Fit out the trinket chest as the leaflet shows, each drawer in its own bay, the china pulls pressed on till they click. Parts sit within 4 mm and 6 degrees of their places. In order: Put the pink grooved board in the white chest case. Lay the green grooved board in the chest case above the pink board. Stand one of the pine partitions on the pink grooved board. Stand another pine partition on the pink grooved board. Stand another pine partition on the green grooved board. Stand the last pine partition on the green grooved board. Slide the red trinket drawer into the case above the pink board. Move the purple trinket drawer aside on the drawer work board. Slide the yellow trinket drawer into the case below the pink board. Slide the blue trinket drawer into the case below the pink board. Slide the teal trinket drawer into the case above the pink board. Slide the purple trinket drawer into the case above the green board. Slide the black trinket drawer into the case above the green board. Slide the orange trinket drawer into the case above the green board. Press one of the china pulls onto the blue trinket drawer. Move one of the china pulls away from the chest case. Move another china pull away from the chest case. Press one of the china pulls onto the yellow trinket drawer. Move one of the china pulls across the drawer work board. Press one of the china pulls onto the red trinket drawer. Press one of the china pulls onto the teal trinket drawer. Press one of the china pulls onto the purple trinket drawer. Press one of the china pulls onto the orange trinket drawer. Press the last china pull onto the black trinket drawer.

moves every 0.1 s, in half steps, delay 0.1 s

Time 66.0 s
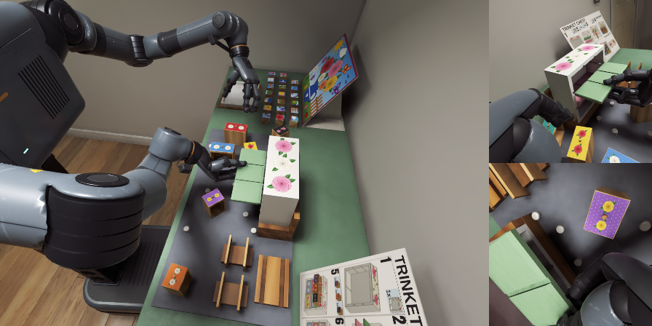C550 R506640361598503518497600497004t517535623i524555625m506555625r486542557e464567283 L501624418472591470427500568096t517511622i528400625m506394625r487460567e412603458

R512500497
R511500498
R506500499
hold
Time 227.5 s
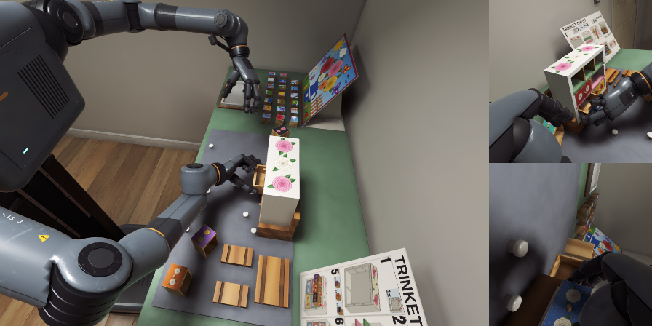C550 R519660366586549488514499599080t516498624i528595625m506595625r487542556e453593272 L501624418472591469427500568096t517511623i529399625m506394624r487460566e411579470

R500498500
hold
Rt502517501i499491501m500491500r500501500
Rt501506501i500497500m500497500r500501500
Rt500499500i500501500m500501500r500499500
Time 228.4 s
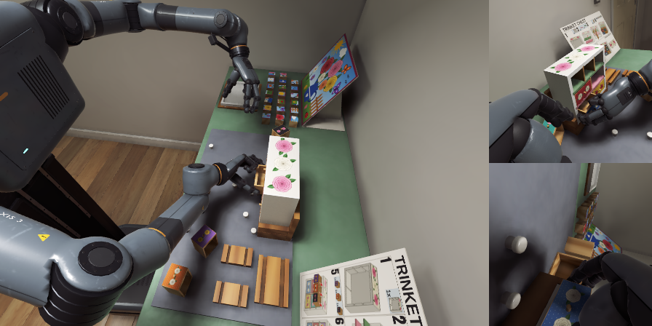C550 R519660366586549488514499599086t516495624i528598625m506598625r487542556e453593272 L501623418472591469427500568096t517511623i529399625m506394624r487460566e411579470

Rt500493499i501506500m500508500r500499505
Ri500505499r500498506
Rr500498506
Rt501499500r500500505
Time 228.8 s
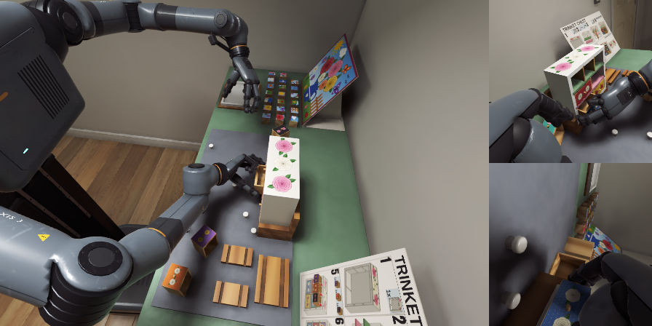C550 R519660366586549488514499599096t516488622i529602625m506605625r487540563e453593272 L501624418472591469427500568096t517511623i529399625m506394624r487460566e411579470

hold
Rr500500502
hold
R497500499r500500501
R488500503
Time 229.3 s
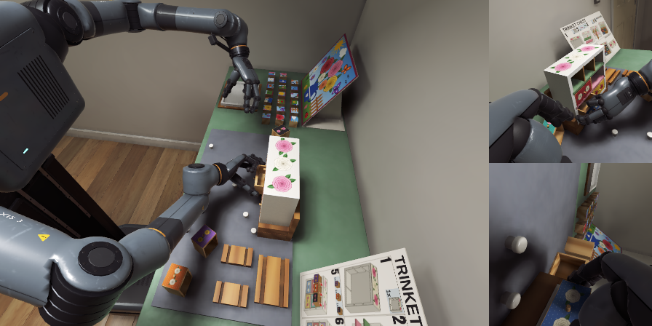C550 R519660366586549488514499599096t517488622i529601625m506605625r487540566e453593272 L501624418472591469427500568096t517511623i529399625m506394624r487460566e411579470

R477500509
R473498521
R478494533499500498500
R490492541 L500500500
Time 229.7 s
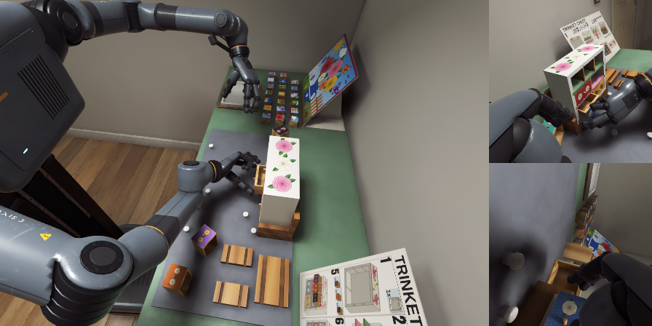C550 R514660370587549488514499599096t517488622i529601625m506605625r487540567e453594275 L501623417472591469427500568096t517511623i529399625m506394624r487460566e411579470

R503494543
R516494530e506498529
R526496515e507492519
R533498503e506494513
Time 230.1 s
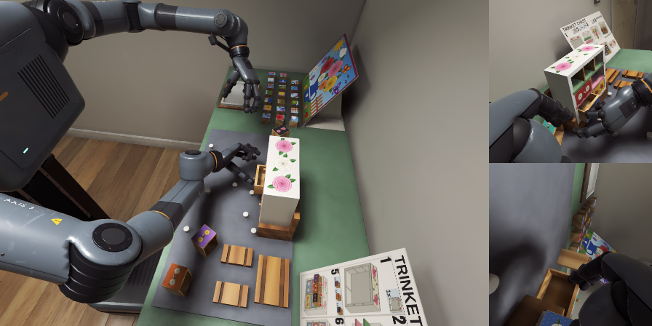C550 R517658377587548488514500599096t517488622i529601625m506605625r487540567e454594281 L501624418472591469427500568096t517511623i529399625m506394624r487460566e411579470

R536500497e502498508
R530498496e502496503
R520498497e501496502
R511500498e501498502
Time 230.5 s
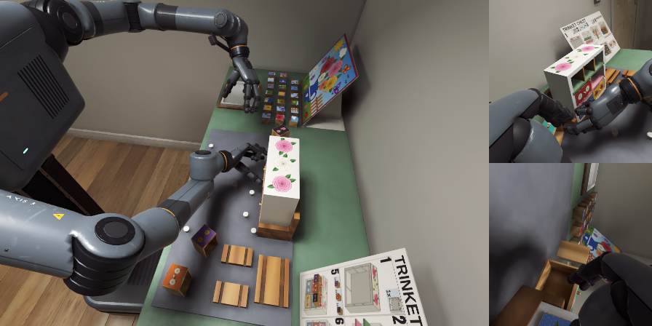C550 R523658376587548488514500599096t517488622i529601625m506605625r487540567e455594282 L501623417472591469427500568096t517511623i529399625m506394624r487460566e411579470

R503500498
R499500498t499501500
R497500499
R497500499
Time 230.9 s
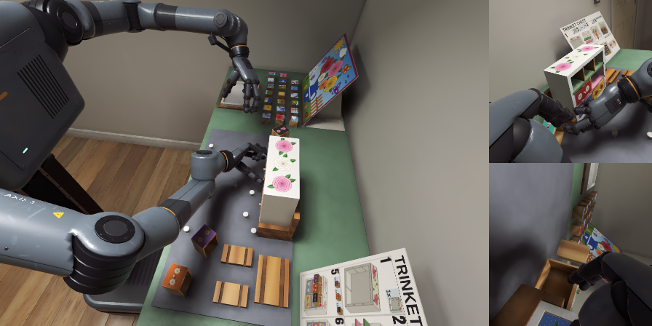C550 R523658376587548488514500599096t517488622i529601625m506605625r487540567e455594282 L501624417472591469427500568096t517511623i529399625m506394624r487460566e411579470

hold
hold
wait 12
R482492497504498500500 L517510489503486501500t500498500i500500499m500503500
R464482494506494499500 L535524481505472504500t500493501i499506500m500508500
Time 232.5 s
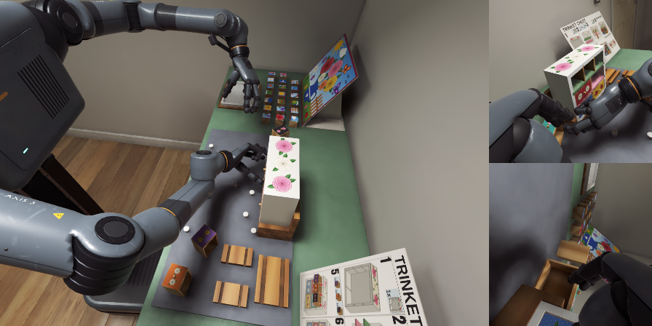C550 R522658376587548488514499599096t517489622i529601625m506605625r487540567e454594281 L501624417472591469426500567096t517511623i529399625m506394624r487460566e412579470

R450464484512490500500 L549534470508462505500t500488501i499510499m500512500
R443446469517486501500e492478423 L561538462510452505500t499486501m500512500
R437430452524484504500e481470401 L566544459512446504500t499488500i499507499m500512500
R435420441529484508500e466468387 L571544459512446504500t500498500i500501500m500502500
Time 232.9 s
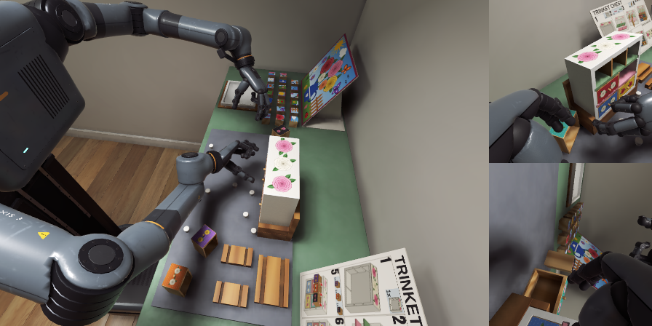C550 R511649372587549501505489599096t517489622i529602625m506606625r487540567e452590265 L513632411478592467409493541072t517497624i528410625m506408624r487460566e418583466

R434422431530486514500e449466383 L571546459512444504500t500491500i499506500m500505500r500500499
R434430423527488521500 L570546457512444504500t500497500i500504500m500504500r500500501
R437440417525494529500 L568544458512446504500t500494500i500503500m500504500r500500499
R441448412523498537500 L565542460512448504500t500501500i500501500r500500501
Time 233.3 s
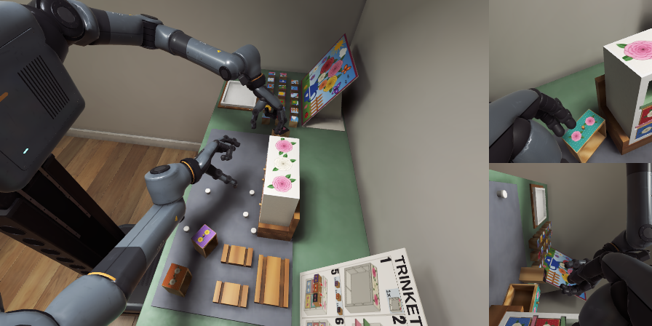C550 R496633357579558520499468595096t517489622i529602625m506606625r487540567e438582240 L529642402487594468401486500059t517490624i527415625m506414624r487460566e431592456

R445456407523502545500 L554536466509456504500t500495500i500504500m500503500r500500499
R450464404520508551500 L543528474508466502500t500501500i500501500m500501500r500500501
R458472406516512553500 L524514485504480500500
R467478412513516555500 L507504496
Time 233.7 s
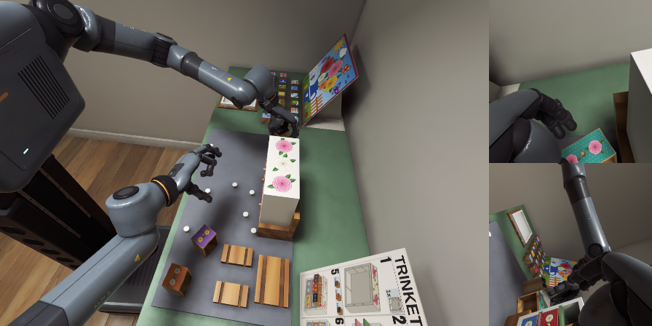C550 R483625337556577529516456588096t517489622i529602625m506606625r487540567e416571224 L540649395493595471406484471056t517489624i527417625m506416624r487460566e439598445

R477486418511520556500 Li500499500
R489490422510524555500
R499496426509526553500
R506498430508528551500
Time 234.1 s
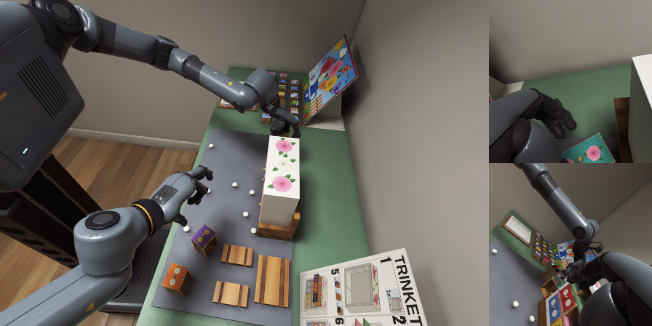C550 R478622320526592530547461579096t517489622i529602625m506606625r487540567e405555220 L540649395494595471406485470058t517490624i527416625m506416624r487460567e439598445

R513500433505532551500e490448504
R519500439505534551500e499462506
R524504443506534548500
R528502450505534542500
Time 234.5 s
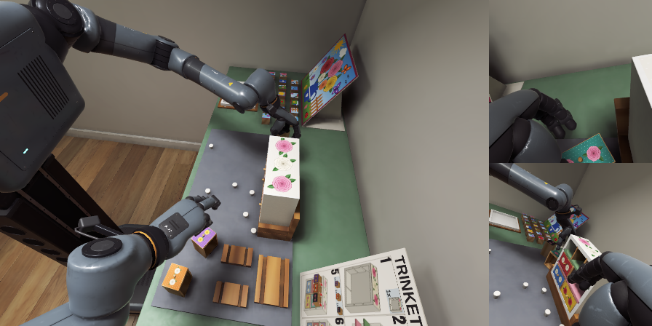C550 R480622306497594533576480562096t517489622i529602625m506606625r487540567e404546221 L540649395494595471406485470058t517490624i527416625m506416624r487460567e439598445

R526504458503530536500
R522502470501524528500 L500500500
R512500485499514514500
R504500495500504504500
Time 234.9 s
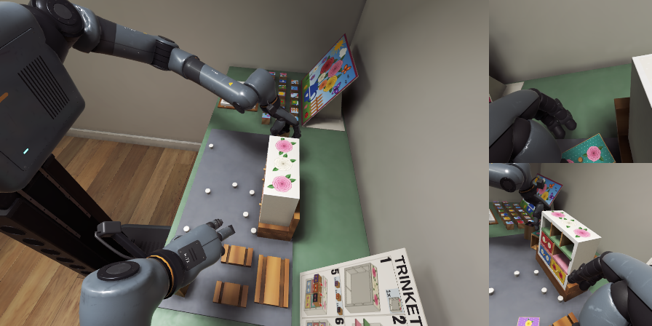C550 R484622298482591538589499545096t517489622i529602625m506606625r487540567e406545221 L540649395494595471406485470058t517490624i527416625m506416624r487460567e439598445

R498500501
hold
hold
hold
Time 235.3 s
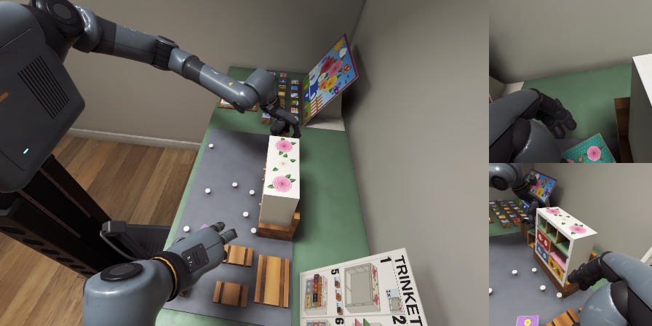C550 R484623298482591538589499545096t517489622i529603625m506606625r487540567e406545221 L540649395494595471406485470058t517490624i527416625m506416624r487460567e439598445

hold
R500500500
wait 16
L500516500
L500534500501500502500
L498544501
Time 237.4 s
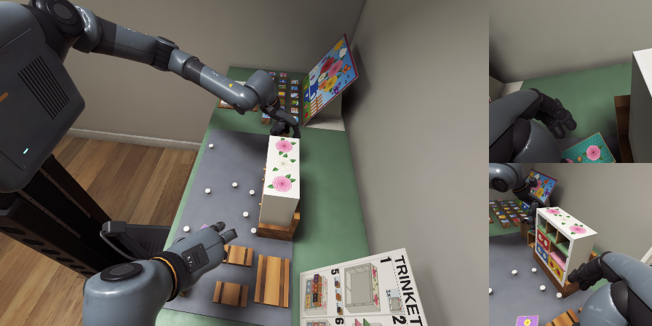C550 R484622298482591538589499545096t517489622i529603625m506606625r487540567e406545221 L540653395493595471406484470058t517490624i527416625m506416624r487460567e439600444

L500544500
L500536500
L498526501
L498514501
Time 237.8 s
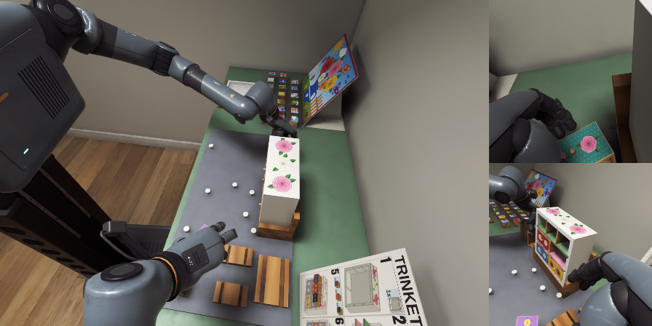C550 R484623298482591538589499545096t517489622i529603624m506606625r487540567e406545221 L540661396493595471406484470058t517490624i527416625m506416624r487460567e438602442

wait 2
Li500501500m500501500
Lt500494500i499507500m500507500
Lt500489500i499512500m500512500
Lt500489500i499511500m500511500
